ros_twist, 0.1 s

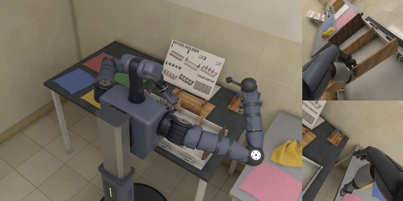R 485 -370 319, 0 0 -100, 100 0 0, 96, tips 15 -12 123, 21 106 124, 4 106 125, -13 107 122, -28 104 102. L 386 16 117, -1 -5 -100, 1 100 -5, 0, tips 15 -38 124, 24 -54 125, 5 -53 125, -10 -43 56, -22 -42 51. Base. Camera -742 -638 1336, 62 43 -66, 59 -81 2

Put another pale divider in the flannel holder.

right_twist: {linear: {x: 0.000, y: 0.000, z: 0.000}, angular: {x: 0.00, y: 0.00, z: 0.00}}
right_gripper: {position: 0.096}
right_thumb: {thumb_x: 0.000, thumb_y: 0.000, thumb_z: 0.000}
right_index: {index_x: 0.000, index_y: 0.000, index_z: 0.000}
right_middle: {middle_x: 0.000, middle_y: 0.000, middle_z: 0.000}
right_ring: {ring_x: 0.000, ring_y: 0.000, ring_z: 0.000}
right_little: {little_x: 0.000, little_y: 0.000, little_z: 0.000}
left_twist: {linear: {x: 0.000, y: 0.000, z: -0.011}, angular: {x: 0.05, y: 0.01, z: -0.03}}
left_gripper: {position: 0.000}
left_thumb: {thumb_x: 0.000, thumb_y: 0.000, thumb_z: 0.000}
left_index: {index_x: 0.000, index_y: 0.000, index_z: 0.000}
left_middle: {middle_x: 0.000, middle_y: 0.000, middle_z: 0.000}
left_ring: {ring_x: 0.000, ring_y: 0.000, ring_z: 0.000}
left_little: {little_x: 0.000, little_y: 0.000, little_z: 0.000}
cmd_vel: {linear: {x: 0.000, y: 0.000}, angular: {z: 0.00}}
